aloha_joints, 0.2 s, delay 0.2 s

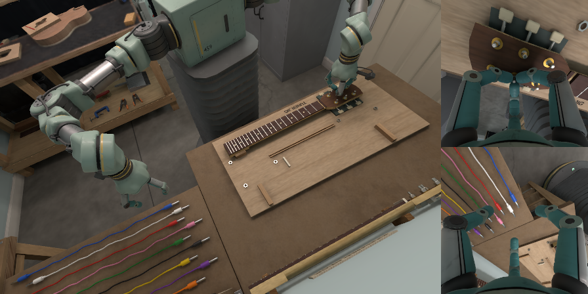R joints 90 77 -83 101 -129 120 52, 420 -484 164, 0 0 -100, -36 93 0, 80, tips 0 -48 147, 42 24 147, -42 24 147. L joints 86 61 -98 113 -129 96 -26, 446 331 52, 4 4 -100, 64 -76 -1, 7, tips 0 11 132, 10 -6 132, -10 -6 132. Torso joints 398. Base. Camera 779 -344 739, -51 17 -84, 55 82 -16
[1.493, 1.060, -1.713, 1.965, -2.258, 1.678, -0.450, 0.05, 0.000, 0.011, 0.132, 0.010, -0.006, 0.132, -0.010, -0.006, 0.132, 1.578, 1.345, -1.447, 1.757, -2.258, 2.088, 0.905, 0.56, 0.000, -0.048, 0.147, 0.042, 0.024, 0.147, -0.042, 0.024, 0.147, 0.398, 0.000, 0.000, 0.000]

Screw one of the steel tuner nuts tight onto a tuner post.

[1.575, 1.095, -1.825, 1.920, -2.069, 1.505, -1.424, 0.00, 0.000, 0.006, 0.128, 0.003, -0.001, 0.127, -0.002, -0.001, 0.126, 1.578, 1.344, -1.447, 1.756, -2.259, 2.089, 0.904, 0.56, 0.000, -0.048, 0.147, 0.042, 0.024, 0.147, -0.042, 0.024, 0.147, 0.397, 0.000, 0.000, 0.000]
